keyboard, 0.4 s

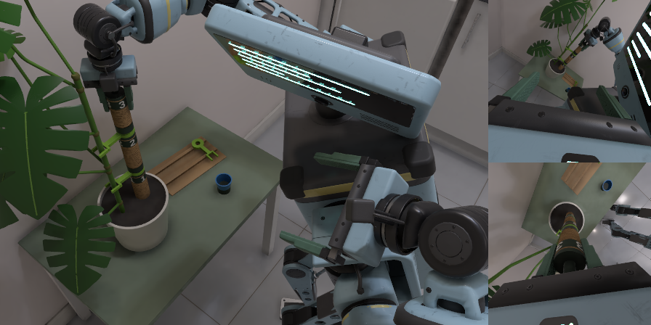R -279 715 761, 0 100 0, 99 0 13, 43. L 96 502 352, -67 47 58, 41 -41 81, 110. Base. Camera 1226, 1 77 64, 100 -2 0

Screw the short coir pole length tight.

R> a1 e36 x6
